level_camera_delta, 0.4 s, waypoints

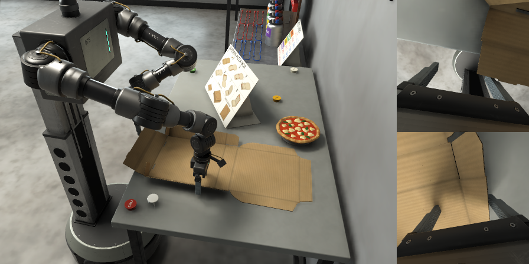R 10 1002 927, -2 100 -8, -23 -8 -97, 110. L -276 989 1298, 2 100 8, -23 8 -97, 110. Base. Camera 1022, 0 62 78, 100 0 0

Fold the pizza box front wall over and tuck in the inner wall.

R499516500500500500501 L500500500 B500500500
